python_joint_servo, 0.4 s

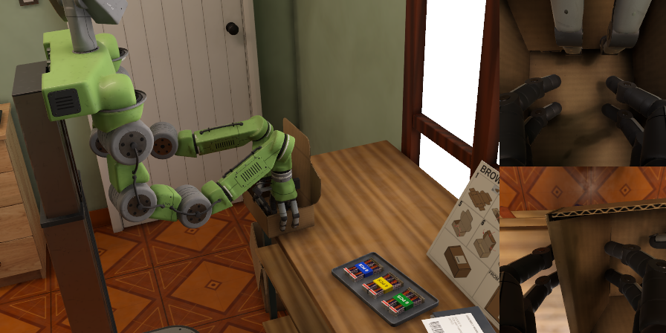R joints -13 -4 53 65 63 -151 -15, 502 -100 816, 0 1 -100, -1 100 1, 46, tips 19 -29 146, 18 32 146, -18 35 146, -18 -29 146. L joints -9 -15 81 29 66 -108 45, 510 -1 807, 1 -53 -85, -100 -1 -1, 49, tips 19 33 146, 18 -32 146, -18 -33 147, -18 32 146. Torso joints 641. Base. Camera 39 -1624 1842, 21 86 -46, 96 -28 -8
right.servo_j([-0.223, -0.070, 0.927, 1.134, 1.097, -2.631, -0.261])
right.gripper.move(0.046)
right.move_thumb(0.019, -0.029, 0.146)
right.move_index(0.018, 0.032, 0.146)
right.move_middle(-0.018, 0.035, 0.146)
right.move_ring(-0.018, -0.029, 0.146)
left.servo_j([-0.150, -0.267, 1.418, 0.510, 1.157, -1.889, 0.784])
left.gripper.move(0.049)
left.move_thumb(0.019, 0.033, 0.146)
left.move_index(0.018, -0.032, 0.146)
left.move_middle(-0.018, -0.033, 0.147)
left.move_ring(-0.018, 0.032, 0.146)
torso.move(0.641)
base.move(0.000, 0.000, 0.000)

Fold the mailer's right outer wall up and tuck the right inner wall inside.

right.servo_j([-0.203, -0.077, 0.947, 1.128, 1.111, -2.650, -0.264])
right.gripper.move(0.026)
right.move_thumb(0.019, -0.021, 0.146)
right.move_index(0.018, 0.021, 0.145)
right.move_middle(-0.018, 0.022, 0.145)
right.move_ring(-0.018, -0.019, 0.145)
left.servo_j([-0.150, -0.270, 1.399, 0.508, 1.152, -1.876, 0.767])
left.gripper.move(0.050)
left.move_index(0.018, -0.033, 0.146)
left.move_middle(-0.018, -0.032, 0.147)
left.move_ring(-0.018, 0.042, 0.148)
